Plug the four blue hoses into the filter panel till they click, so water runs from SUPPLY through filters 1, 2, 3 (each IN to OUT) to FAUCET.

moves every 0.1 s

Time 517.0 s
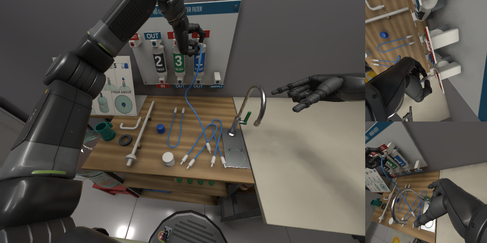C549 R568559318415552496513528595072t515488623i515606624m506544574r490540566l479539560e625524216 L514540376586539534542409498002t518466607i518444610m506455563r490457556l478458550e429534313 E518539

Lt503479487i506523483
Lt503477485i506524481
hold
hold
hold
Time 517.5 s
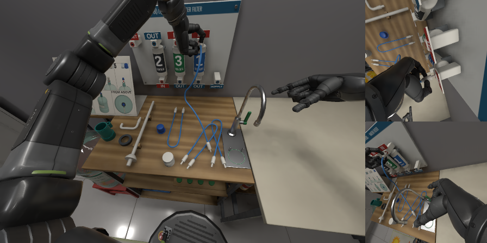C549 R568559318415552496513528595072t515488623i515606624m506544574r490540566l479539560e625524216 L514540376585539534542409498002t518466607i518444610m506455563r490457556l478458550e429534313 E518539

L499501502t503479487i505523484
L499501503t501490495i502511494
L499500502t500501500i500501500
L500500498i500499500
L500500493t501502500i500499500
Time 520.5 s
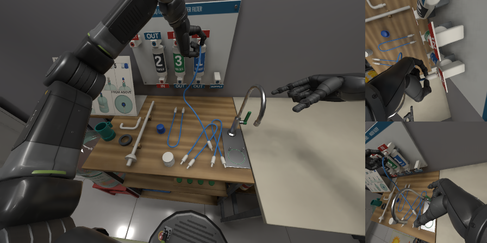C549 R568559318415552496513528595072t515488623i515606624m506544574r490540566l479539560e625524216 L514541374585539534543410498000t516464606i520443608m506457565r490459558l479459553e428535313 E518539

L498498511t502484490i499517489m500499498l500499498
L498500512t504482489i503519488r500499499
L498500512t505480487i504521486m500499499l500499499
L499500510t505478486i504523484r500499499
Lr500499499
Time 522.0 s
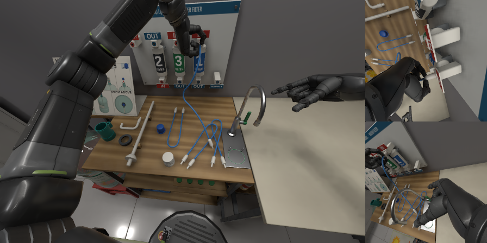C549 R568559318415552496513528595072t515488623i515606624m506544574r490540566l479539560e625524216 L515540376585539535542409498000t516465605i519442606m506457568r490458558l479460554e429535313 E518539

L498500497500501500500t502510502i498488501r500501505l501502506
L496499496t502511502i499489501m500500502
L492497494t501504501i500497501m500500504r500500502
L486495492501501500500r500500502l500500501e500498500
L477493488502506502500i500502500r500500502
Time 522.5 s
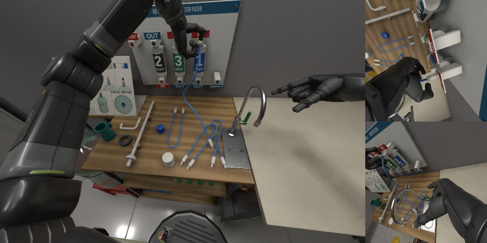C549 R568559317415552496513528595072t515488623i515606624m506544574r490540566l479539560e625524215 L511539374586539534542410497015t518475607i517432608m506457574r490459564l479461559e427535312 E518539

L470492483504512504500r500500502
L469498476507520507500
L474505470510525509500r500501501
L484512467512529511500
L492516467512530512500
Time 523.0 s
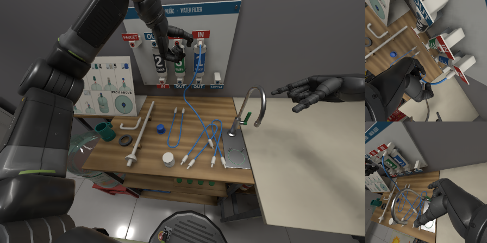C549 R568559318415552496513528595072t515488623i515606624m506544574r490540566l479539560e626524215 L501541361587548509548418469015t518474607i517433608m506457574r490460566l479461559e415537309 E518539

L499521468512531513500
L503524468512530513500e501508502
L506527469513530513500e502507502
L507529469513529513500
L509530469513529514500
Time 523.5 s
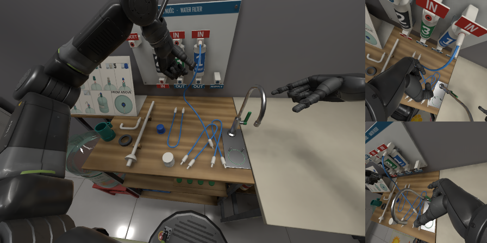C549 R568559318415552496513528595072t515488623i515606624m506544574r490540566l479539560e625524215 L502552348574565483541436435015t518474607i517433608m506457574r490460566l479461559e410539308 E518539

L511532469512529515500
L513534469513529515500
L514535471512528515500
L515535471513528516500
L516535471512528516500
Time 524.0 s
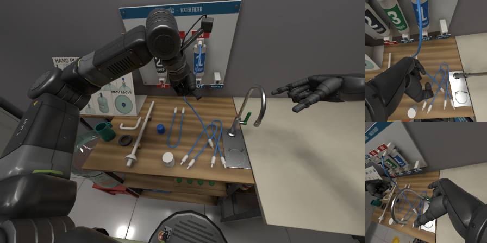C549 R568559318415552496513528595072t515488623i515606624m506544574r490540566l479539560e625524215 L508570333541587471515462409015t518474607i517433608m506457574r490460566l479461559e415543310 E518539

L517533472512528516500
L518532473511528517500e531502509
L520531474511529517500
L521529475511528517500
L522528476511528517500
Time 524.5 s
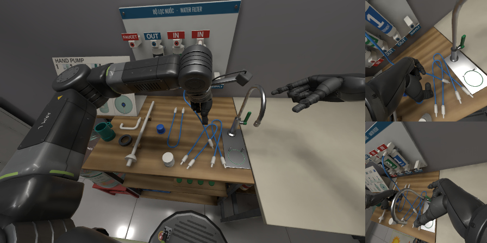C549 R568559318415552496513528595072t515488623i515606624m506544574r490540566l479539560e625524215 L515584321502597477479478405015t518474607i517433608m506457574r490460566l479461559e427542314 E518539

L522528477511528518500
L523528479510528518500
L521529480509528518500
L519530483509527517500e539505500
L514532486508526516500e532506499
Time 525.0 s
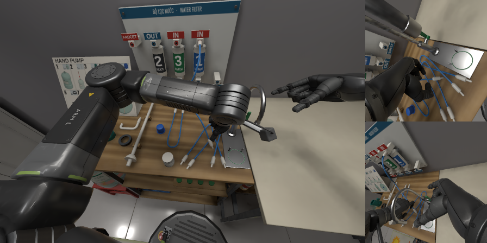C549 R568559318415552496513528595072t515488623i515606624m506544574r490540566l479539560e625524215 L523596314471595496447481417015t518474607i517433608m506457574r490460566l479461559e447542315 E518539

L508531492507523513500
L502531496505519511500
L496527500504513507500
L493522502502507504500
L494513502
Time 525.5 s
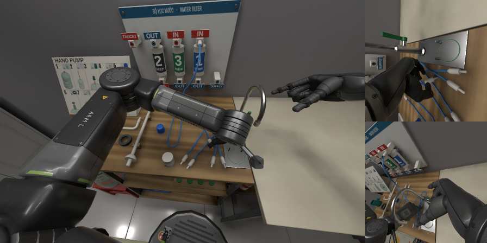C549 R568559317415552496513528595072t515488623i515606624m506544574r490540566l479539560e625524215 L524610314456589514430476433015t518474607i517433608m506457574r490460566l479461559e453545315 E518539

L497506500500501500500
hold
hold
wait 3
L495506503499499498500
L492511507497499496500
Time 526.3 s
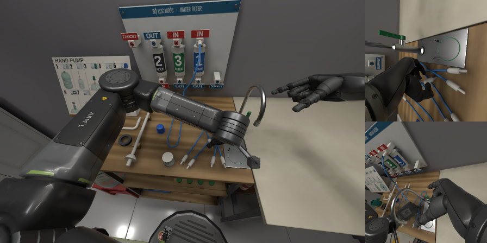C549 R568559317415552496513528595072t515488623i515606624m506544574r490540566l479539560e625524215 L523611315458590514430477433015t518474607i517433608m506457574r490460566l479461559e452547315 E518539

L489514508497499496500
L489513507
L491509504
L494506502
hold
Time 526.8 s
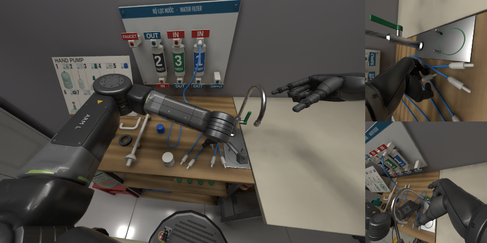C549 R568559317415552496513528595072t515488623i515606624m506544574r490540566l479539560e625524215 L520616318460591512429477433015t518474607i517433608m506457574r490460566l479461559e446550316 E518539

hold
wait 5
L499500498t500495500i501505500
L500500497
Li501505500
Lt500498499i500505500
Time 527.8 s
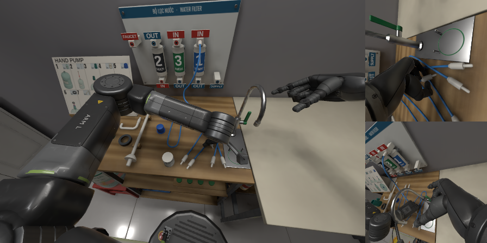C549 R568559317415552496513528595072t515488623i515606624m506544574r490540566l479539560e625524215 L520616317460591512429478433007t518469607i518438608m506457574r490460566l479461559e446550316 E518539

Lt500498499i500505500
Lt500498500i500505500
Lt500497500i501505500
Lt500499499i500502498
Lt500495497i501505496m500500498r500499498l500499498
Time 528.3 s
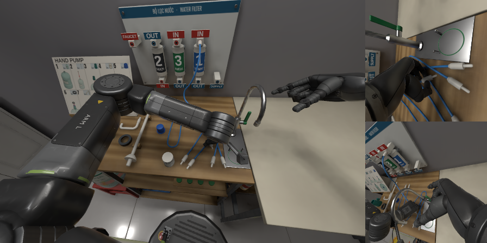C549 R568559317415552496513528595072t515488623i515606624m506544574r490540566l479539560e625524215 L520616317460591512429478433003t518468606i518442608m507457574r490460566l479461559e446550316 E518539

Lt501490495i502509494m500500497r500500497l501500497
L499499498m500500497r500500497l501499497
L500495498t501490495i502511495m500500497r500500497l501499498
L502488497t501490495m500500497r500500497l500500498e505494499
L504482496m500500497r500500497l500500498
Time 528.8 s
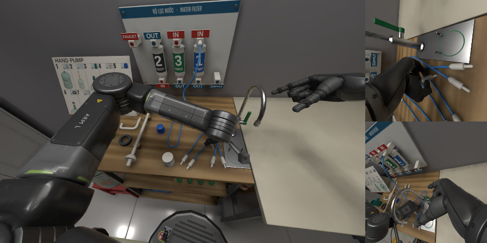C549 R568559317415552496513528595072t515488623i515606624m506544574r490540566l479539560e625524215 L521613317460591512429478433002t518467606i519443608m507456569r491460561l479461555e446549316 E518539

L505479495m500500497r500500497l500500498
L504481495
L503485495t501493496i501508495m500500497r499499498l500499498
L502489497t500496498i500506497m500500497r499499498
L501494497
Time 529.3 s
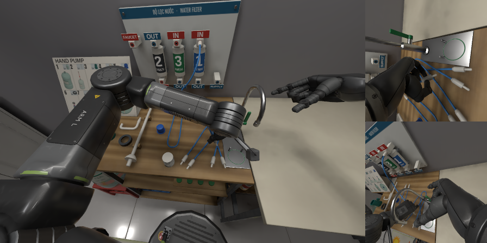C549 R568559318415552496513528595072t515488623i515606624m506544574r490540566l479539560e625524215 L523606316460591512429478433002t518467606i518443608m507456564r490459557l479459552e448545315 E518539

Lm500499498r500499499l500499499
L499500498
hold
Lr500499499
Lt500495497i501506496
Lr500499499
Li501507496
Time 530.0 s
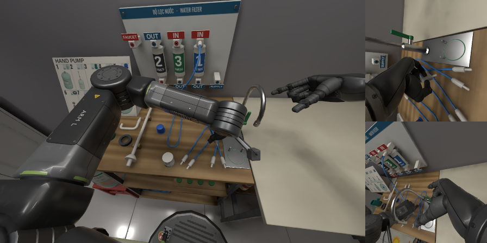C549 R568559318415552496513528595072t515488623i515606624m506544574r490540566l479539560e625524215 L523605316460591512429478433002t518466606i518442608m507455563r490457556l478458551e449544315 E518539

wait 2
L498490500500498499500t501490495i502511494m500500501r500500501
L496481501500495497500t501486492i503515490
L492473504500489494500t501485492i503516490
L486476506500483491500t502484491r499499499
L481479511501478489500t501488494i502513493m500499499e479497500
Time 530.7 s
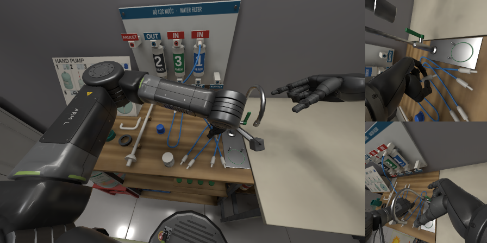C549 R568559318415552496513528595072t515488623i515606624m506544574r490540566l479539560e625524215 L521597317465593507437482425002t518466606i520443608m507455563r490457556l478458551e445541315 E518539

L479485513500476488500t501489495i501512493e476500500
L479489514500475487500m500500499
L480493515499475487500t501489494
L483495515499475487500
L486497517499475487500
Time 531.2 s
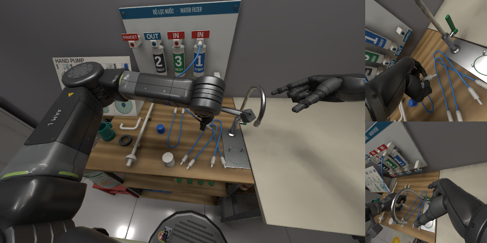C549 R568559318415552496513528595072t515488623i515606624m506544574r490540566l479539560e625524215 L513592324484599497468492406002t518466606i518443609m507455562r489457556l478458551e433542315 E518539

L492498517499475487500
L496498519499475488500
L503498520498475488500e505508502
L508498521498475488500e511507502
L514498521498475488500e518508503
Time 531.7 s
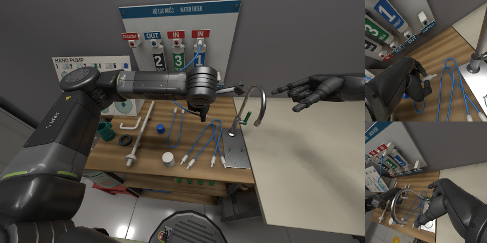C549 R568559317415552496513528595072t515488623i515606624m506544574r490540566l479539560e625524215 L513591333507599492507492401002t518466606i518443609m507455562r489457556l478458551e431544314 E518539

L518498521498474488500e524510503
L520499521497474488500e528510503
L521498520497474489500t501487493i503514491
L520497518497474489500t502484491i504516489
L519497515497474489500t502482490i504518488
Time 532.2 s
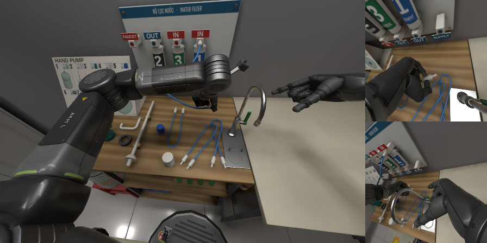C549 R568559317415552496513528595072t515488623i515606624m506544574r490540566l479539560e625524215 L523589344528596495545483412002t518466606i518443609m507455562r489457556l478458551e441547315 E518539

L516497513497474490500t502480488i504520486
L514496510496474490500t502478486i505521484
L511496507496473490500t503477485i505522483
L508496505497473490500e523504498
L506496504497473491500e522503497
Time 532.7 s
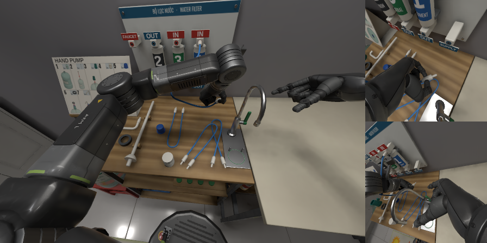C549 R568559317415552496513528595072t515488623i515606624m506544574r490540566l479539560e625524215 L530587349543590505573469440002t518466607i518443609m507455562r489457556l478458551e451549315 E518539

L504495504497473492500t502479486i505521484e523502497
L504495505497473492500t502483490i504518488r500500499l500499499e523504496
L503496508497474492500t501487493i503514491m500499499r500499498e523504496
L503496514497474492500t501489494i503512492r500499499e525502495
L503496519498476493500
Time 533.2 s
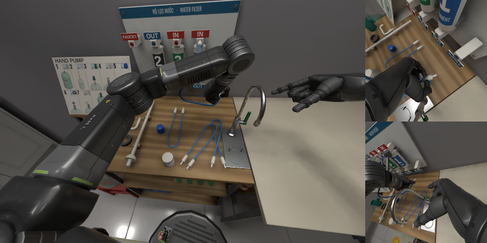C549 R568559317415552496513528595072t515488623i515606624m506544574r490540566l479539560e625524215 L533585354548585521587456476003t518466607i518443609m507454561r490456555l478457550e458549314 E518539

L503497524498479494500t501487493i503514492m500501501r500500501
L503498527499484495500t501484491i503516490l501501501
L501499524499490497500t502482490i504518488
L500500518t502480488i504520486
L499500509t502478486i504522484
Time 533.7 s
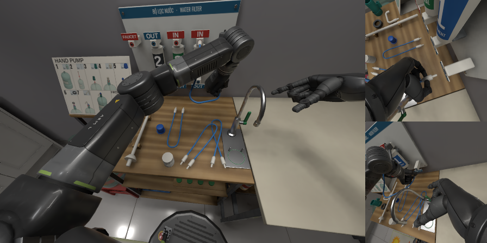C549 R568559317415552496513528595072t515488623i515606624m506544574r490540566l479539560e625524215 L535584366548583530587451498002t518466607i519443609m507455562r490456556l478458551e466547312 E518539

Lt502482489i504518487r500500499
Lt501486493i503515491m500499499l500499499
Lt501488494i503513493
hold
Lm500500501l500500501
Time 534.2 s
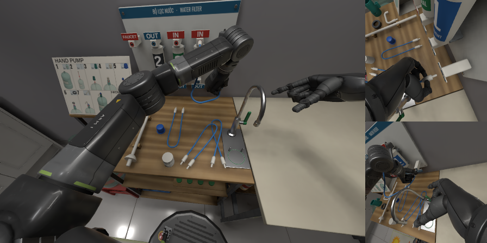C549 R568559317415552496513528595072t515488623i515606624m506544574r490540566l479539560e625524215 L535584368548583530587451498003t518466607i518443609m507454562r490456555l478458550e467547312 E518539

hold
hold
L498500501500501500500
L497500504499502500500
L497499506499503500500
L497499505499504500500
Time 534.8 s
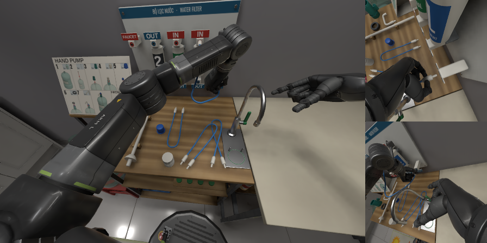C549 R568559317415552496513528595072t515488623i515606624m506544574r490540566l479539560e625524215 L535583370548583528587451496003t518466607i518443609m507454563r490456555l477458551e468546311 E518539

L497499504
L497500503e519494493
L497501504e520494492
L497501504e521494491
L497501504t502487493i503514491
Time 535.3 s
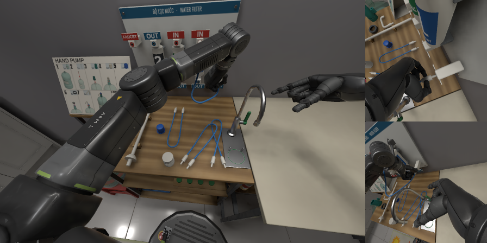C549 R568559318415552496513528595072t515488623i515606624m506544574r490540566l479539560e625524216 L535583373549583527587451494002t516466607i518443609m507454563r490456555l477458551e469544311 E518539

Lt503484491i504516489m500501500r500500501
Lt503482490i504518487
L497503501t504480488i505520485
Lt505478487i505522484
Lt506476485i506524481
hold
